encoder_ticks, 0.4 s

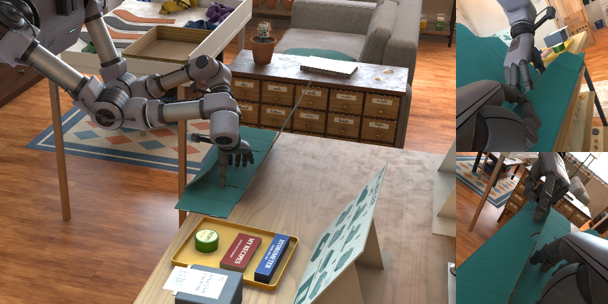R joints 45 -10 56 32 -96 -77, 604 -59 854, -2 5 -100, 0 100 5, 96, tips 12 -15 120, 26 106 124, 5 107 125, -16 106 122, -39 100 104. L joints 15 -1 102 46 -85 -39, 528 107 865, 4 -35 -94, -61 74 -30, 0, tips 33 -78 95, 27 -115 120, 5 -40 64, -11 -37 59, -27 -36 54. Torso joints 440. Base. Camera 1059 -1665 1781, -24 85 -46, 96 29 2
2565,1930,2690,2416,950,1175,96,12,-15,120,26,106,124,5,107,125,-16,106,122,-39,100,104,2222,2038,3209,2569,1080,1609,0,33,-78,95,27,-115,120,5,-40,64,-11,-37,59,-27,-36,54,440,0,0,2048

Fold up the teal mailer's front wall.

2562,1925,2677,2397,949,1170,96,16,-16,121,26,106,124,5,102,127,-16,106,122,-40,102,103,2223,2033,3206,2555,1075,1613,0,33,-78,95,26,-106,123,5,-40,64,-11,-37,58,-27,-36,55,440,0,0,2048
